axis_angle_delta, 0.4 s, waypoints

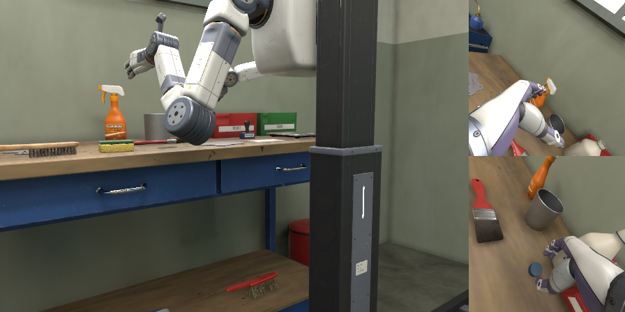R 599 9 961, 0 0 -100, 82 57 0, 51, tips 15 15 124, 24 81 125, 6 81 125, -10 40 65, -21 39 59. L 503 280 1172, 75 -62 -26, -64 -77 0, 96, tips 15 12 123, 21 -106 124, 4 -106 125, -13 -107 122, -28 -104 102. Base. Camera -761 812 1009, 81 -57 -11, -58 -82 -1

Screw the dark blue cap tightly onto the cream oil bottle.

right position: 0.1 0.1 -4.3; rotation: -0.50 -0.57 -0.65 0.2; gripper: 5.2; thumb: -0.1 -0.2 0.0; index: 0.0 0.0 0.0; middle: 0.0 0.0 0.0; ring: 0.0 0.0 0.0; little: 0.0 0.0 0.0
left position: 0.0 0.0 0.0; rotation: -0.26 0.94 -0.23 0.1
base: 0.0 0.0 0.0
